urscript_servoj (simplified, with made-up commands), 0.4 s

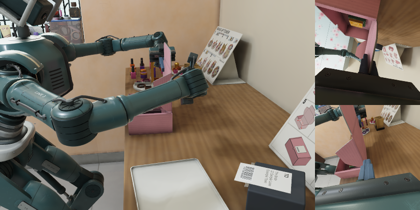R joints 82 51 -75 77 -37 71 -72, 539 -161 964, 0 90 -43, 100 0 1, 0. L joints 85 49 -76 85 142 -64 -66, 520 109 981, -1 -91 -42, 100 -1 0, 3. Torso joints 264. Base. Camera 386 -1012 1259, 8 93 -36, 99 -10 -3
right: servoj([1.4383, 0.8846, -1.3120, 1.3392, -0.6435, 1.2390, -1.2550])
right: rq_move(255)
left: servoj([1.4776, 0.8559, -1.3352, 1.4776, 2.4822, -1.1190, -1.1448])
left: rq_move(249)
set_torso([0.264])
set_base([0.000, 0.000, 0.0000])

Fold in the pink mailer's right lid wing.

right: rq_move(251)
left: servoj([1.4773, 0.8617, -1.3345, 1.4859, 2.4809, -1.1182, -1.1414])
left: rq_move(255)
